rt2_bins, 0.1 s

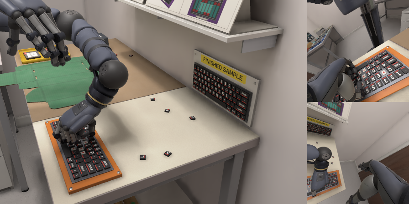R 517 34 313, 0 0 -100, 100 0 0, 96, tips 15 -12 123, 21 106 124, 4 106 125, -13 107 122, -28 104 102. L 484 155 19, -9 8 -99, 68 73 -1, 15, tips 18 -26 106, 17 -69 108, 7 -44 72, -10 -40 63, -21 -39 57. Base. Camera 891 -382 485, -29 83 -47, 95 32 0

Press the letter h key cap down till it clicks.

0 128 128 128 128 128 128 0 128 128 128 128 128 128 128 128 128 128 128 128 128 128 128 125 124 129 115 120 128 214 128 128 128 128 129 128 128 128 128 128 128 128 128 128 128 128 128 128
